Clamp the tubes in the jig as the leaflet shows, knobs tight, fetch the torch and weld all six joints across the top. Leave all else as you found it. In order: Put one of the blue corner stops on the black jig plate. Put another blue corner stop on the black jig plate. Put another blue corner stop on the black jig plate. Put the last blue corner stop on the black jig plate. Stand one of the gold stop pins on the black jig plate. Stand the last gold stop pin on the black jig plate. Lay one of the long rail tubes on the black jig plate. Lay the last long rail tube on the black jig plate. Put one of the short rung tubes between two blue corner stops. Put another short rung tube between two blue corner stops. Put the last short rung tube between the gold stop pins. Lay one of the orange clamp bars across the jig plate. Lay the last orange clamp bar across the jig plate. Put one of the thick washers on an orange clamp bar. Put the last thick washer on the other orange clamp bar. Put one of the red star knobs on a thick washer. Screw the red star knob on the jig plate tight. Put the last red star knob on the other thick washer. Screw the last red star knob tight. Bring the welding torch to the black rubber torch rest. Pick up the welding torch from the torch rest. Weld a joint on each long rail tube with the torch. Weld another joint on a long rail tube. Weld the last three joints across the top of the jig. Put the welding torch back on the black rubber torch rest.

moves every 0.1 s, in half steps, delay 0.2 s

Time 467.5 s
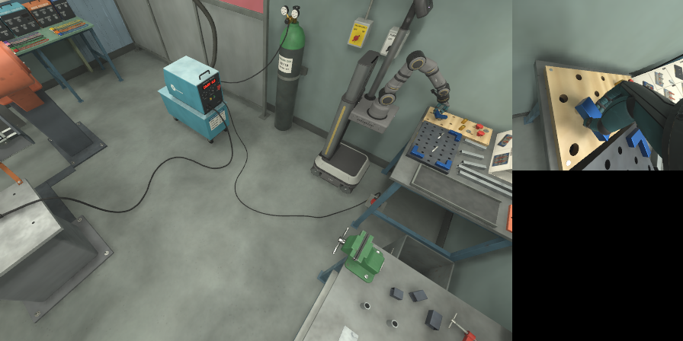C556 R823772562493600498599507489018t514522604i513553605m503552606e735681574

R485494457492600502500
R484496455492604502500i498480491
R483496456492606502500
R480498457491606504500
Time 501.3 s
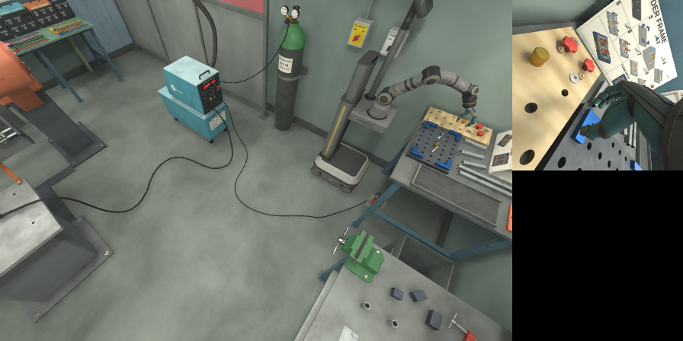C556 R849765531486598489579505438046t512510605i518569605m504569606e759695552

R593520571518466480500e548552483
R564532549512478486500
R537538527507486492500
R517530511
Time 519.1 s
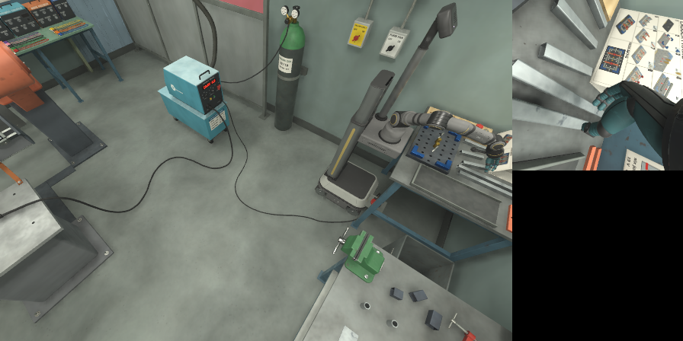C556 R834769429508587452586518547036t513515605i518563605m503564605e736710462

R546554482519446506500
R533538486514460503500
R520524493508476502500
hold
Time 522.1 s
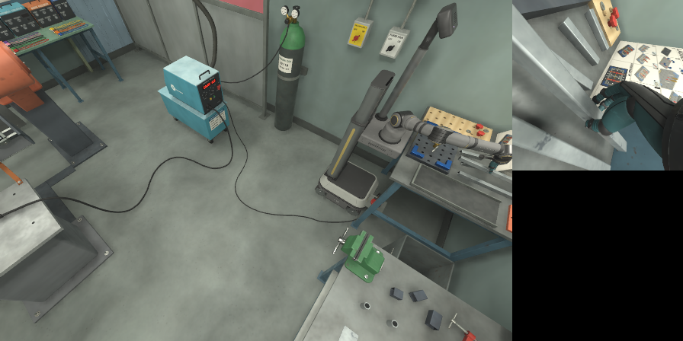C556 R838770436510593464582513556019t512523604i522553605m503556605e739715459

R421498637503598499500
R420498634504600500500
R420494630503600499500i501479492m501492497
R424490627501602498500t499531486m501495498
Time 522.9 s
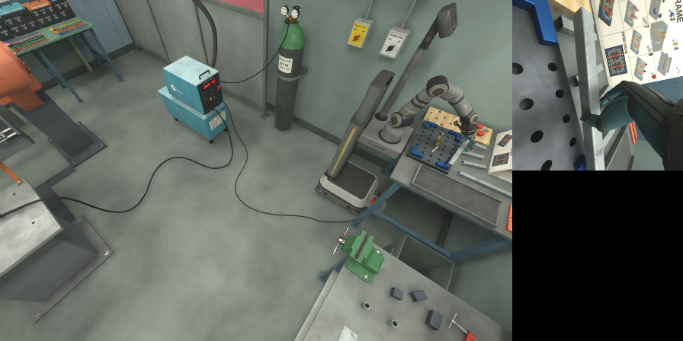C556 R814769476476593473591512459016t522526604i512556606m503552604e736681513

R476494544500536500500t492528487
R487494525
Rt501531486i491482492m499488495
R498496504t507532486m499486494
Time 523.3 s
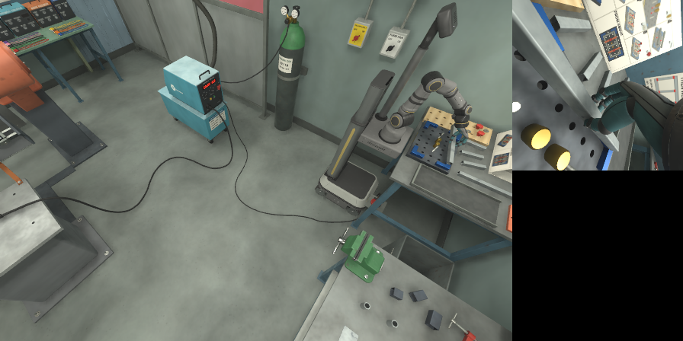C556 R809769485471593479579511440018t510523604i526551605m505557606e734680518

R500496500502500501500t510531486
hold
Rt511531486m501488495
hold
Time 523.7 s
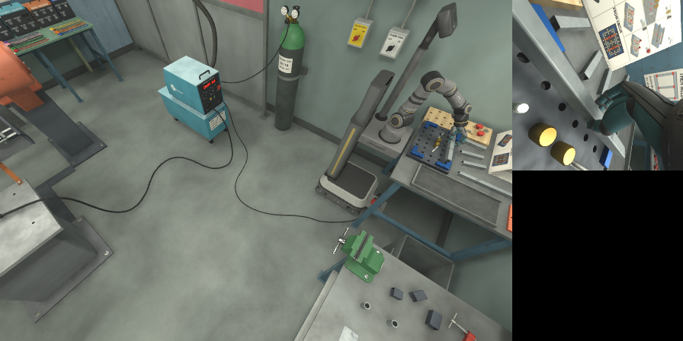C556 R809769486470593480578512438019t510523604i515554605m503555605e734680519

R498498499498500499500t504531486i502478491m501491496
R495498502491502495500
R490504501487502495500
R489512503485502494500
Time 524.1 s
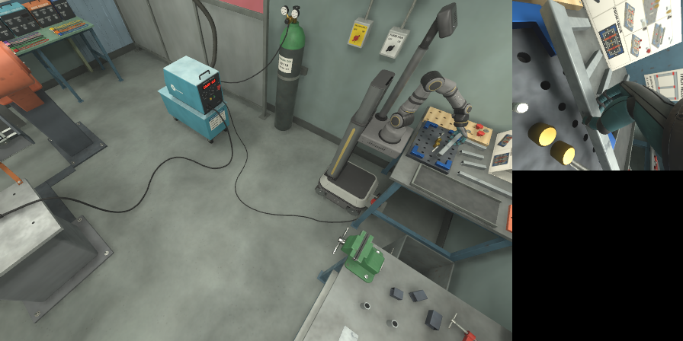C556 R808769486470593480577511438019t517523604i525554606m504554604e734680519

R490522501487502495500
R496528500
R498526499496500498500t506532486i490481491m499487495
hold
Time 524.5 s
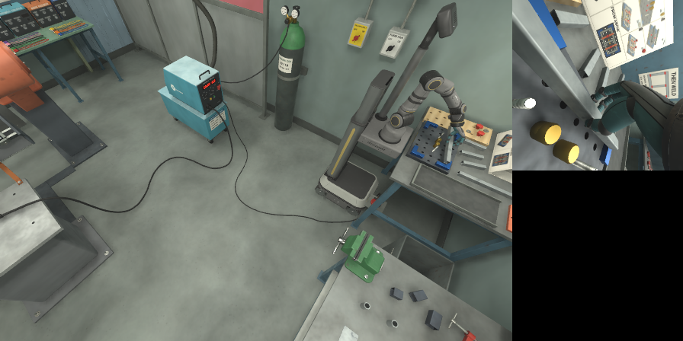C556 R807771486473592473577504436018t511523604i527551605m505557605e734680519

Rt508532486i491480490
R500502500
hold
Ri497478491m501491497
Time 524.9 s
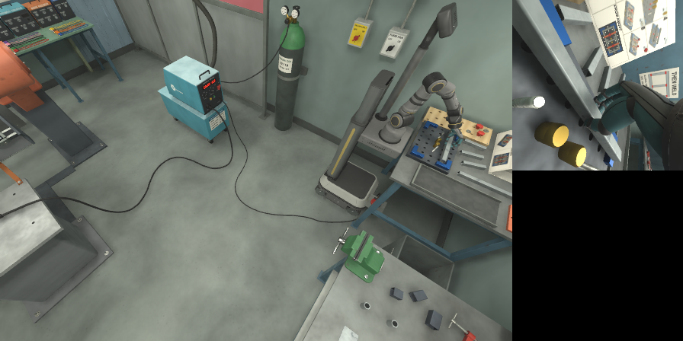C556 R807774486473592472577504436019t515522604i520554605m503554604e735680516

hold
hold
Rt500531486i503479492
hold
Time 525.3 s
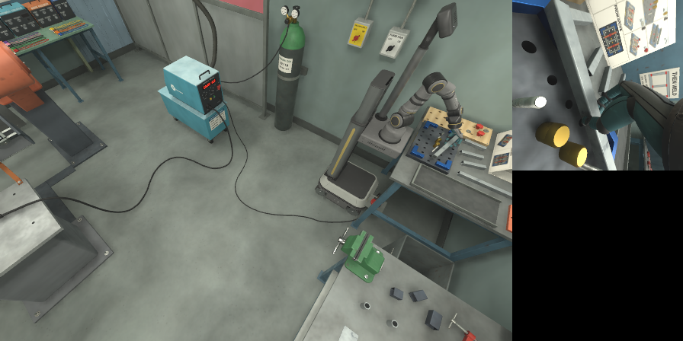C556 R807774486473592472577504436017t519523604i513555605m504552604e736680515

Rt495530486i502477490m500494497
Ri497475489
hold
Ri496477490m500489496
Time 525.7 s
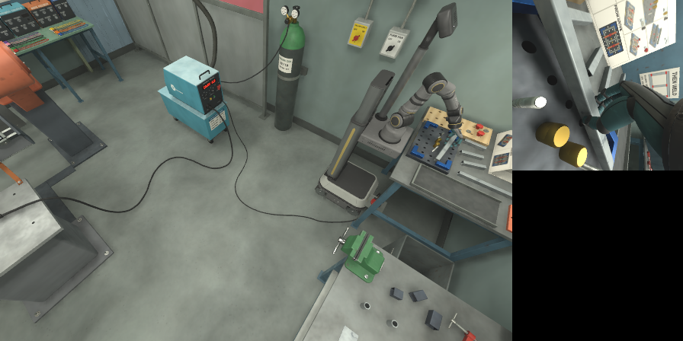C556 R807774486473592472577504436019t516523604i521555606m504555605e736680515

hold
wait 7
R513500493501506498500e515506451
R526502489502510496500
R532506488505512496500
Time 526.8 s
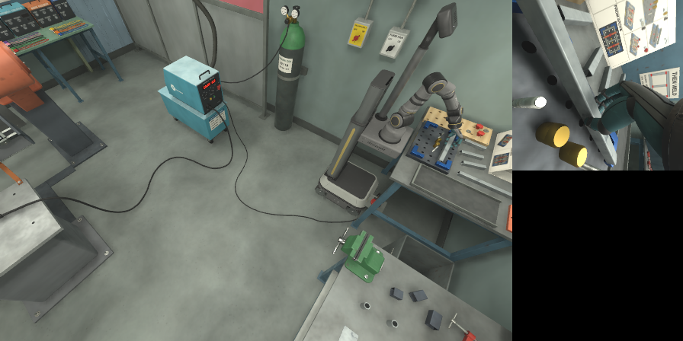C556 R807774486473592472577504436019t514524604i520554606m504556605e736681514

R527510488506508494500
R516518491508502493500t503530487i496476489
R507522492509496491500
R503522490511492492500
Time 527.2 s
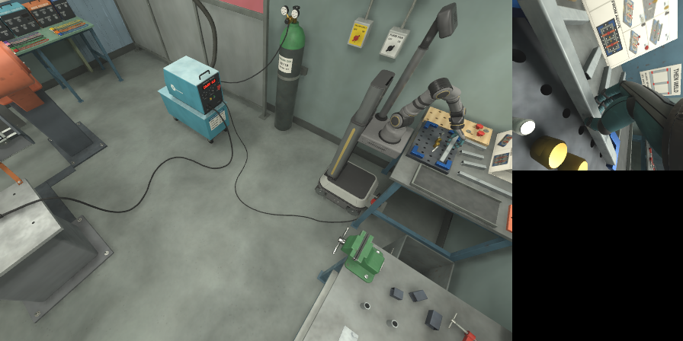C556 R811775484473593476574503432019t514524604i520554606m504556605e740683502

R502524488511490492500i497478490m501491496
hold
Rt503534486i498482492m500493497
hold
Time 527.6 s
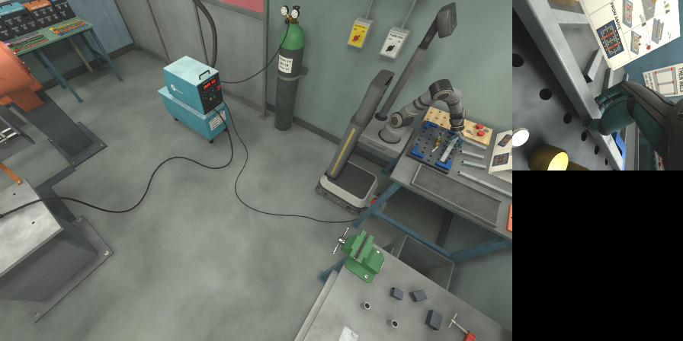C556 R812777484478595479576503435019t514520605i519552605m504552604e739682502

hold
hold
hold
R498492495
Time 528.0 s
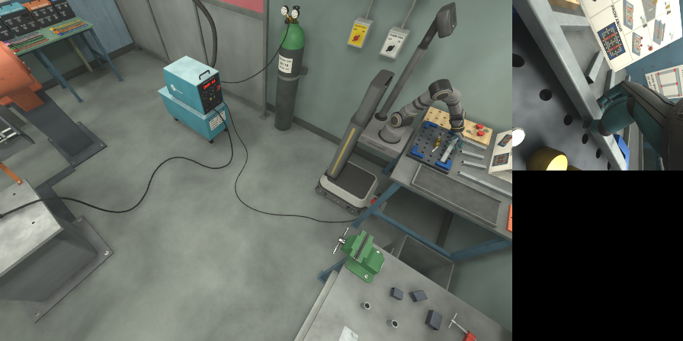C556 R813778483479596480577503436019t512520605i515551604m503551603e739683502

R499470497
R499456497
R499446502
R499450502t503532486i501479491
R502458501501500498500e488500589
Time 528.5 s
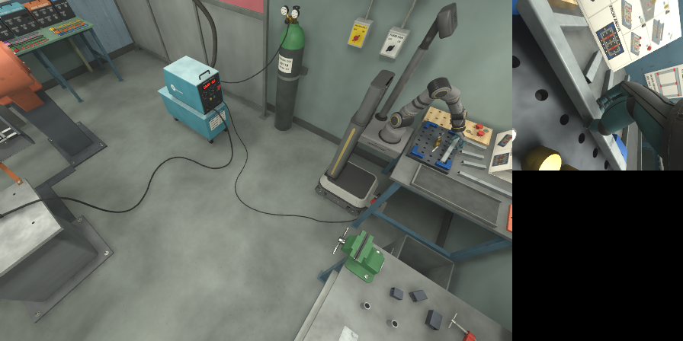C556 R812774483479596481577504436019t513521605i515553605m503553604e736681511

R503470499e494502561
Rm500490495e497502535
R501490498i491483492m500487494
Rt508533486
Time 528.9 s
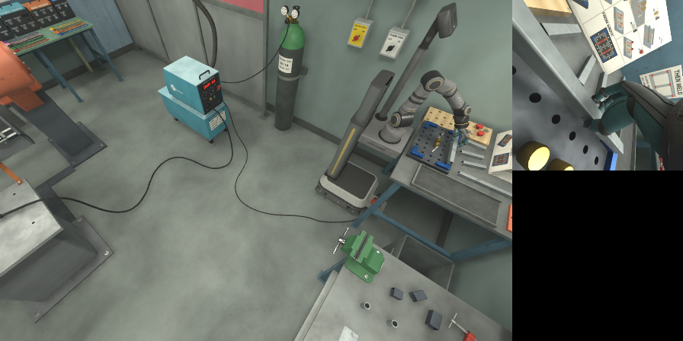C556 R812769483480596481577504436019t511521604i525549604m504555605e735681521

hold
hold
R489500508500506496500t507531488m501490496
R478500515501512489500t505528490i497483493m501492497
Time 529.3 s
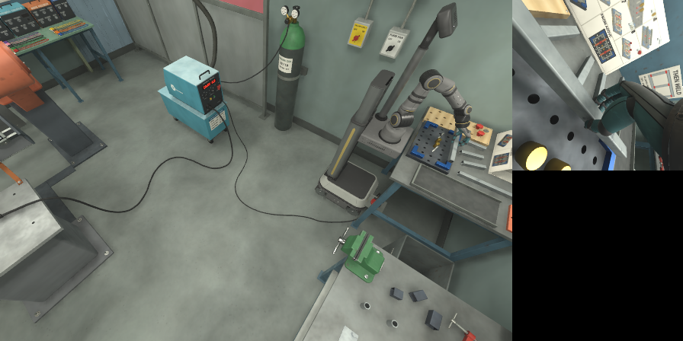C556 R812768483480596481577504436019t512521604i520551605m503554604e735681523

R468500521503516486500t503526491i497484493m501493497
R468498521503516486500t503525492i498485494m501494498
R476496514503512490500t502523492i500485494
Rt500522493m500496498
